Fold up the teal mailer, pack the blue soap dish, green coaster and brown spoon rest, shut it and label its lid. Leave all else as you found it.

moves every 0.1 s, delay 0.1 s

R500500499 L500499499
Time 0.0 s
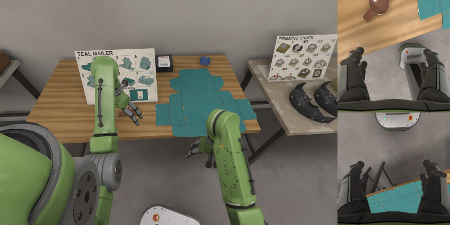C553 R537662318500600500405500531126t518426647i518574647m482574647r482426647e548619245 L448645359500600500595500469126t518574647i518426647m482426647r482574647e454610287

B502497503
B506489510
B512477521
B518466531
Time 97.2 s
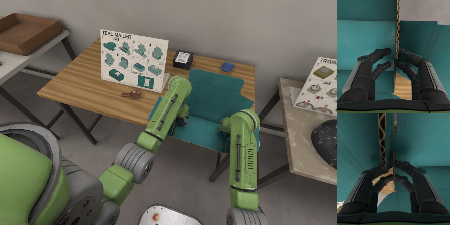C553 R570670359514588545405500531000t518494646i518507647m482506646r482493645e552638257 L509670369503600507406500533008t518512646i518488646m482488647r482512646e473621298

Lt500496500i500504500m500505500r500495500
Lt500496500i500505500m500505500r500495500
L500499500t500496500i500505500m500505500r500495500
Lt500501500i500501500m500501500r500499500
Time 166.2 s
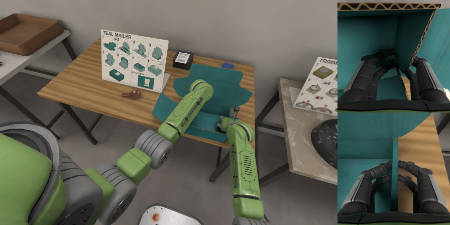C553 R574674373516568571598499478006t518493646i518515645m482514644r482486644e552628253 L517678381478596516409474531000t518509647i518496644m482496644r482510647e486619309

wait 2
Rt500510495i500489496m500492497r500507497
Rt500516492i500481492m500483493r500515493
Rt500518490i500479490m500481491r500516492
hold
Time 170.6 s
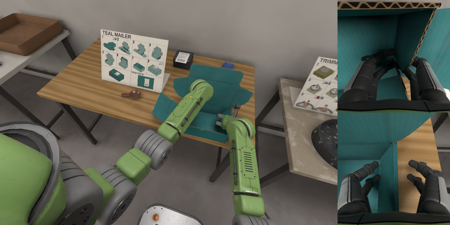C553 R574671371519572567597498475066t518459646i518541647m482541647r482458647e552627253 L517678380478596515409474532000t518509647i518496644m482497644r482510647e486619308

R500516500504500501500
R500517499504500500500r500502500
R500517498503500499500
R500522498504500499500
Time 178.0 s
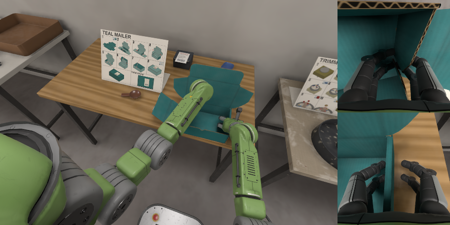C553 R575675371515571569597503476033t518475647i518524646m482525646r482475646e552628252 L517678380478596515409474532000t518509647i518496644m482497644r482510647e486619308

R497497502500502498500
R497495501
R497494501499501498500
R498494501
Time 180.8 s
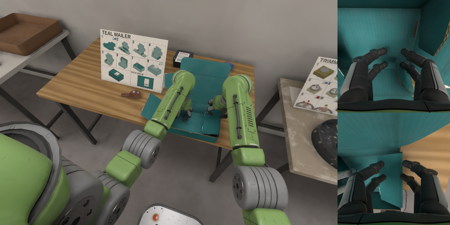C553 R557657373503595530596506474039t518472647i518527647m482525649r482473647e552606277 L514672380502600506404500528030t518523647i518477647m482478646r482524647e477619308

R500505499m500509501
R500504498m500508501 Lr500499500
R500503498m500507500
R500501499
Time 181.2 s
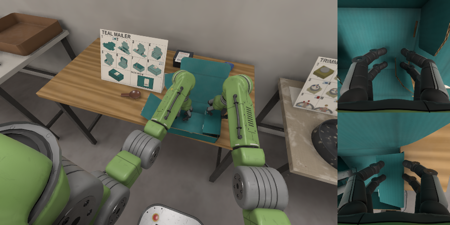C553 R557657372502595530596506474039t518472647i518527647m482532649r482473647e552607277 L514672379502600506404500528030t518523647i518477647m482478646r482523647e477619307

Rm500499499 Lr500499500
Rm500495499
Ri500501500m500495499r500499500 L498500499
R499503499m500495499 L488500504501499500500
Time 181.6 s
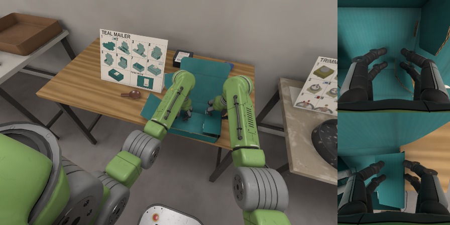C553 R557657372502595530596507474039t518472647i518527647m482532648r482473647e552607277 L513672379502600506404500528030t518523647i518477647m482478646r482523647e477619307

R499507499m500495498 L476499510501498500500
R499510499 L474499509r500501500
R499510499m500496499 L480499506
R500508499r500501500 L484500503
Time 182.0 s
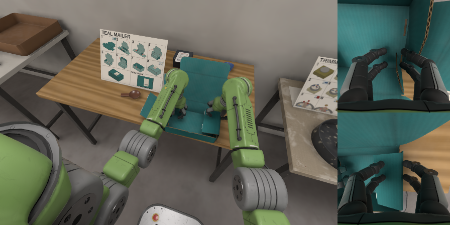C553 R557660373502595530596507474040t518472647i518528647m482529646r482471647e552608277 L505672383502600507403500526030t518523647i518477647m482478646r482523647e473619308

L485499502
Rm500497500 L489500497
L493500491
L496502488500500500500
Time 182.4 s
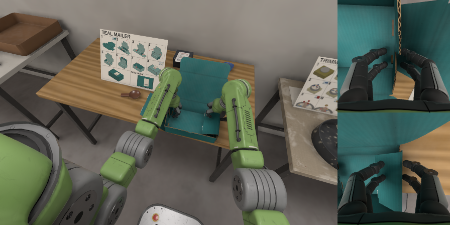C553 R557661372502595530596507474040t518472647i518528647m482528646r482472646e552608276 L500672383502600507403500526030t518523647i518477647m482478646r482523647e471620306

L497502488
Rr500501500 L498501492
hold
hold
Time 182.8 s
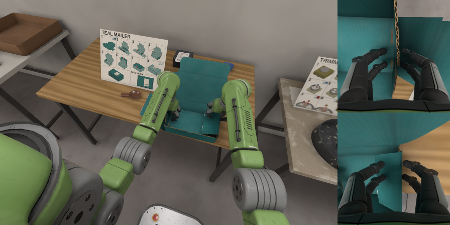C553 R557661373502595530596507474040t518472647i518528647m482527646r482471647e552608277 L499673379502600507403500526029t518522647i518477647m482478646r482523647e470622303

hold
Rm500499500r500502500
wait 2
L500499500
hold
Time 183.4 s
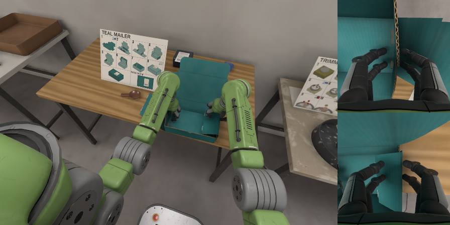C553 R557661373502595530596507474040t518472647i518528647m482528647r482472647e552608276 L499673379502600507403500526029t518522647i518477647m482478646r482523647e470622303

hold
L500500499
Lt500497500i500502500m500502500r500498500
R498499496m500499500 Lt500495500i500505500m500505500r500495500
R497499492 L500500500t500495500r500495500
R497500489 L500500501t500496500i500505500m500505500r500495500
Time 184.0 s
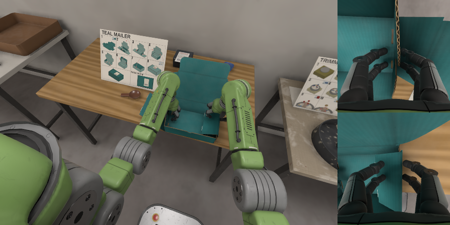C553 R557661371502595530596507474040t518472647i518528647m482528647r482472647e551609275 L499673379502600507403500526022t518518647i518481647m482481647r482520647e470622303

R498500488 L500500501500501500500t500497499i500504499m500503499r500496499
R498500489 Lt500493498i500509497m500509497r500491497
R497499490m500501500 Lt500496500i500504500m500504500r500496500
R498500493m500501500 Lt500497501i500503501r500497501
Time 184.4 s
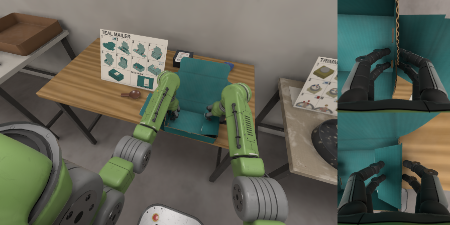C553 R556661367502595531596507474040t518472647i518528647m482527647r482472647e551610271 L499673380502600507404500527009t518512646i518488645m482488645r482513645e470621304

Lt500497501i500501502m500501502r500498502
Lt500495501i500504501m500503501r500496501
Lt500495500i500505500m500504500r500495500
Lt500494500i500506500m500505500r500494500
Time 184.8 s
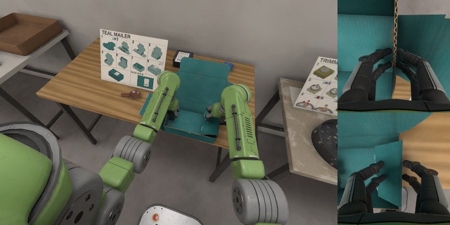C553 R555661366502595530596507474040t518472647i518528647m482528647r482473647e551610270 L499673380502600507404500527002t518508647i518490647m482490647r482510647e470621304

Lt500498500i500506500m500505500r500494500
Rr500500499 Lt500498499i500502499m500503500r500497499
Lt500494497i500509496m500507497r500493496
R500499498 Lt500489494i500514493m500513493r500487493
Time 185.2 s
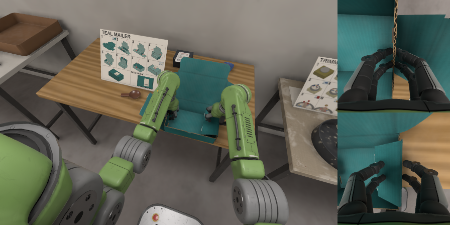C553 R556661366502595530596507474040t518472647i518528647m482528647r482472646e551610270 L499673380502600507404500527000t518507647i518492647m482492647r482508647e470621304

Lt500486493i500518491m500516491r500483491
Rr500500501 Lt500487494
hold
hold
L501502499
